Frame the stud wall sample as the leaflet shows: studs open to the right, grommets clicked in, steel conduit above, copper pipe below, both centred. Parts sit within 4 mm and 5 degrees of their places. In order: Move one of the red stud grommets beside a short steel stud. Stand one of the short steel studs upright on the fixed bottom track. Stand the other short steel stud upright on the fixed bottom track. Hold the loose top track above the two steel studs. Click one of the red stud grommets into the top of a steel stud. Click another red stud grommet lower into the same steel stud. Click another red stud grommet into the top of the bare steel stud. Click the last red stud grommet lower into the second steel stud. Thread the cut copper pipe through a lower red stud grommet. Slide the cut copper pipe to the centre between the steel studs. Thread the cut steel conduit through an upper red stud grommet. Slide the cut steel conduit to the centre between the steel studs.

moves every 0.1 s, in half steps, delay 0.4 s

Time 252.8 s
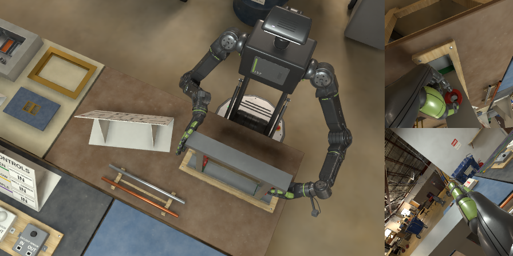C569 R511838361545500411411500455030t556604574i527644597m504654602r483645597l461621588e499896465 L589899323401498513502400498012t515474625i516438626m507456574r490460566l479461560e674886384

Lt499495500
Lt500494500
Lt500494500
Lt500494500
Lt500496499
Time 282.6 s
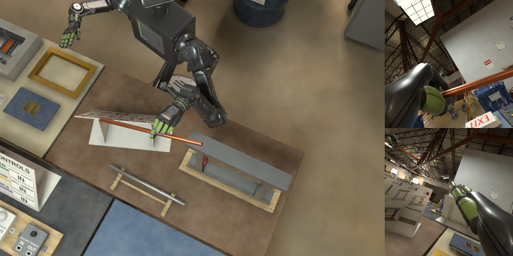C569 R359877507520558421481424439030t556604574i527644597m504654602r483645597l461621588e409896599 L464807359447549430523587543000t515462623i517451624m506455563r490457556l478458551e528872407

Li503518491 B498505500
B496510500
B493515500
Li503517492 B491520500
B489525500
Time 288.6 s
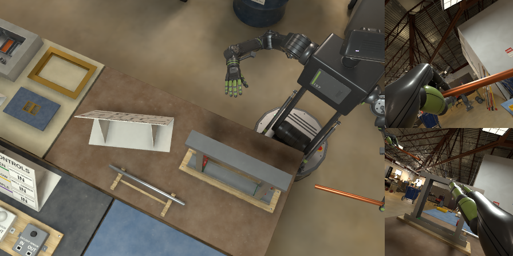C569 R560877437519558421480424439030t556604574i527644597m504654602r483645597l461621588e610896529 L663807288447549431524587543000t516462623i517451624m506455563r490457556l478458551e727873336

Lt501482492i503515493
Lt501483492
hold
Li503514493
hold
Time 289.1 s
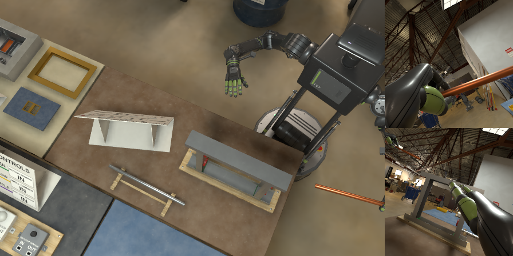C569 R560877437519558421480424439030t556604574i527644597m504654602r483645597l461621588e610896529 L663807288447549431524587543000t516461622i517451624m506455563r490457556l478458551e727873336

R495498496500500497500 L498504501502500499500i503515493
R487496489500500493500 L497516502504500499500t503482492
R472492478498502487500 L494536502509502499500t503481493
R458488466498504480500 L488556501513502498500i503516493
R444484454497504475500 L486576501518504497500
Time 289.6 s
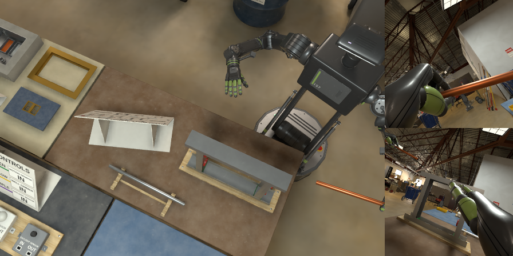C569 R560877437519558421480424439030t556604574i527644597m504654602r483645597l461621588e610896529 L663807288447549431524587543000t514461622i517451624m506455563r490457556l478458551e727873336

R436480445498506470500 L483588500522504496500t504480492i503515493
R431478442497506465500e421478476 L481594501524504495500
R431480441495506466500e423476469 L484596502524504495500t505479492i503516493
R432480440495506466500 L484596502522504496500
R432478440495508466500 L484596502522504496500
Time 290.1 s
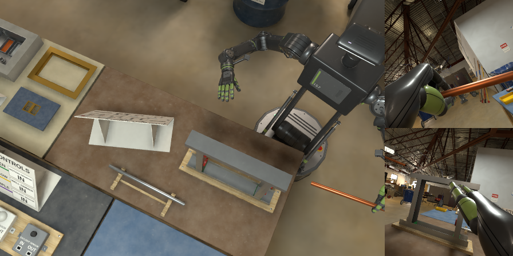C569 R551875430526554420468427440030t556604574i527644597m504654602r483645597l461621588e598895526 L660820289447556437526582551000t514461623i517451624m506455563r490457556l478458551e728880340

R434476439497508465500 L484596502524504495500t504479491
R436472438497506465500 L486596501524504495500
R440468437495506466500 L484596499525504497500
R445462434497506465500 L483596500523504498500
R451456432497506465500e449464446 L484596502522504496500
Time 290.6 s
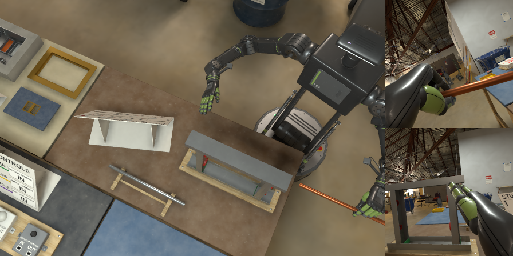C569 R530868411539539417440442445030t556604574i527644597m504654602r483645597l461621588e574888513 L655851290447572455532566568000t514461623i517450625m506455563r490457556l478458551e728894352

R454450432497506465500 L486596501522504496500
R455448431497506465500 L484592502522504496500
R457444427497506465500 L484590502522504496500t505478491
R460444428499506464500 L477568506516502496500
R460444428499506464500 L471542514509502499500
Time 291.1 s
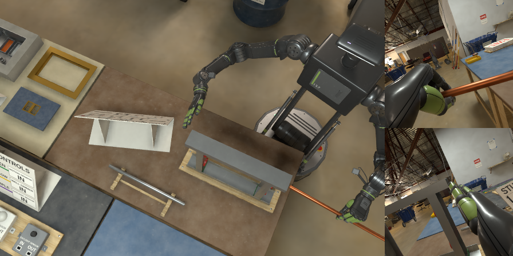C569 R515860395545524414423462449030t556604574i527644597m504654602r483645597l461621588e562881500 L650877290448581472536550579000t514461623i517450625m506455563r490457556l478458551e728900360

R472450434498506470500 L472516515504500499500
R488458442498504477500 L478502514
R508472457499504486500 L489494508
R528484470500502493500
R532492482 L502496503
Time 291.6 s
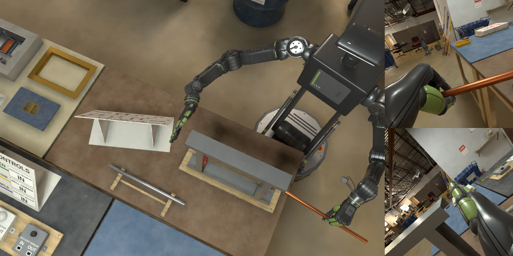C569 R502845375546507412412489453030t556604574i527644597m504654602r483645597l461621588e552870481 L644898293451586487540536584000t515461623i517450625m506455563r490457556l478458551e725904365

R525496490
R514500495
hold
hold
hold
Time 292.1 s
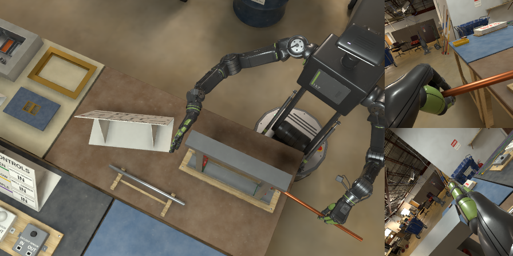C569 R504838364545500411411500455030t556604574i527644597m504654602r483645597l461621588e550866474 L641899294451586488540535585000t515461623i517450625m506455563r490457556l478458551e723905365

hold
hold
R502496503
R504496505
R505496504 L504496502
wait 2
L501498502
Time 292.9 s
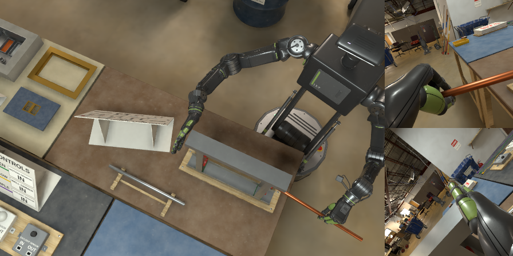C569 R506839364545500411411500455030t556604574i527644597m504654602r483645597l461621588e550866474 L641899295451586488540534585000t515461623i517450625m506455563r490457556l478458551e722905365

Lt505477490i503517493
L498500504498498501500
R504496502 L494502505499494498500
R508496501 L487506507498490497500
R510498500 L484508509498486497500i503519491
R512498496 L485508511498486497500
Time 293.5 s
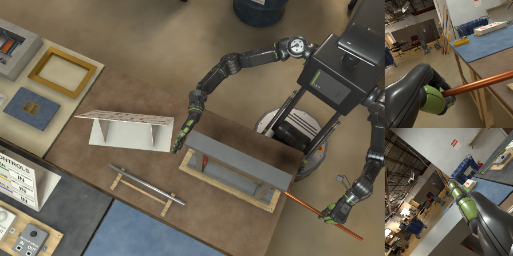C569 R506839364545500411411500455030t556604574i527644597m504654602r483645597l461621588e550866474 L641899295451586487539535585000t515460623i517449625m506455563r490457556l478458551e722905366

R513496498e498494504 L490504507498490497500
R513496498e496492505 Li503517492
R512496499
R510498497
R507496500 L501496502
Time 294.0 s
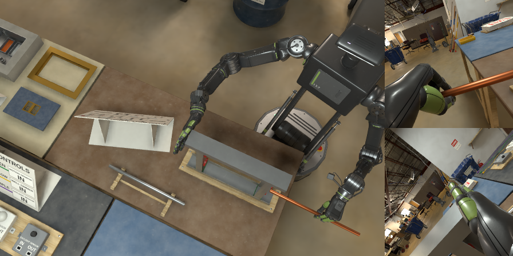C569 R508839363545500411411500455030t556604574i527644597m504654602r483645597l461621588e550866475 L637902296456588481532535588000t515460623i517450625m506455563r490457556l478458551e716908369

hold
hold
R503498500
hold
hold
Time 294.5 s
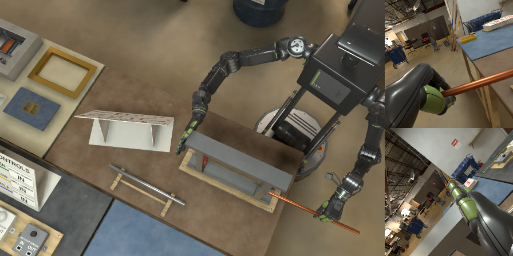C569 R510838362545500411411500455030t556604574i527644597m504654602r483645597l461621588e549865476 L637902296456588480531535588000t515460623i517450625m506455563r490457556l478458551e716908369

hold
L497498502500502500500
L494498505500504500500
L492498506
L492498506t505477489
L494498505
L495496504
L498496504
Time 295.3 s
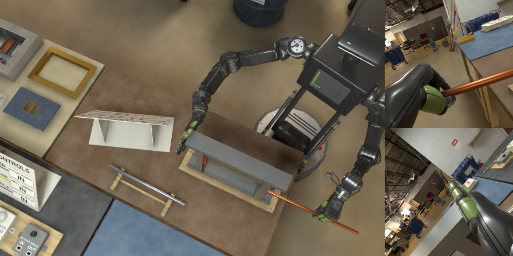C569 R510838362545500411411500455030t556604574i527644597m504654602r483645597l461621588e549865476 L635902297456588481533535587000t515460623i517450625m506455563r490457556l478458551e715908369

L500498503
L500498503
hold
hold
hold
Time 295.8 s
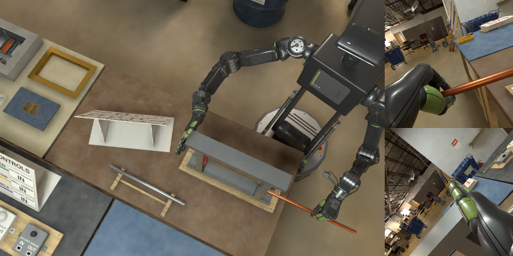C569 R510838362545500411411500455030t556604574i527644597m504654602r483645597l461621588e549865476 L633902298456588481533535587000t515460622i517449625m506455563r490457556l478458551e714909369

L500498503
L495498506
L485498511500500500500
L476498515
L462498520499500498500
L448498527
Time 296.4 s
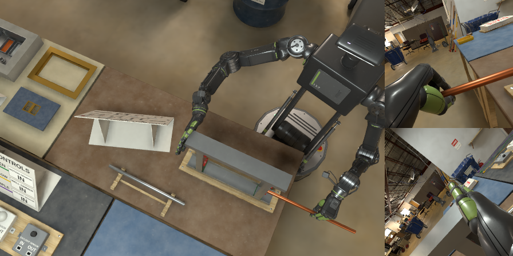C569 R510838362545500411411500455030t556604574i527644597m504654602r483645597l461621588e549865476 L632902299456588481533535587000t515459622i517449625m506455563r490457556l478458551e713909369

L440498533
L437498536
L434498535e459496498
L434498535e473488480
L437498536e472486478
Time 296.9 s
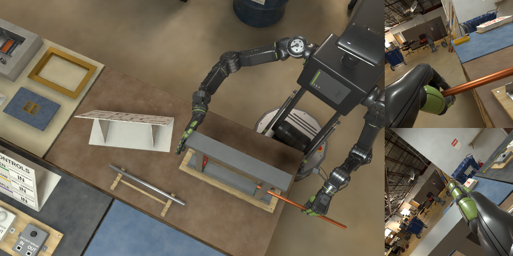C569 R510838362545500411411500455030t556604574i527644597m504654602r483645597l461621588e549865476 L622903304457588481534535587000t515459622i517449625m506455563r490457556l478458551e706910371

L439498534501500502500e466488483
L442498532e467486482
L452498525e473484480
L468498518e483486483
L484498512e489490488
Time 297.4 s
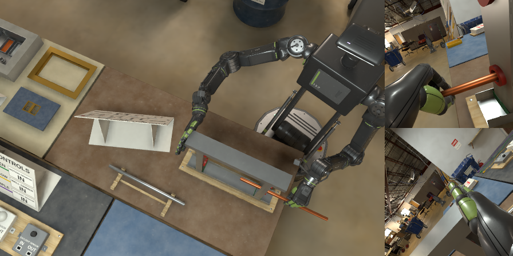C569 R510838362545500411411500455030t556604574i527644597m504654602r483645597l461621588e549865476 L603903314457588481534536587000t515459622i517449625m506455563r490457556l478458551e695909369

L494498505e494496492
hold
hold
hold
L501496502
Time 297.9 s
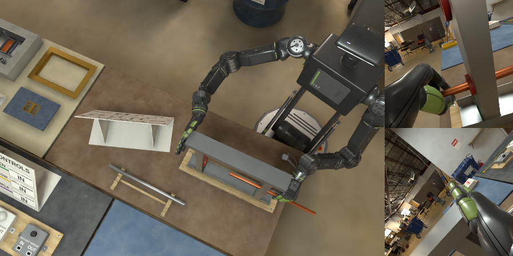C569 R510839362545500411411500455030t556604574i527644597m504654602r483645597l461621588e549865476 L593903319457588481534536587000t515459622i517449625m506455563r490457556l478458551e689905365

L498496504499500498500
L493496507e489494495
L490496510499498498500e489490491
L487494512499498496500e483488487
L483494514499498496500e479488488
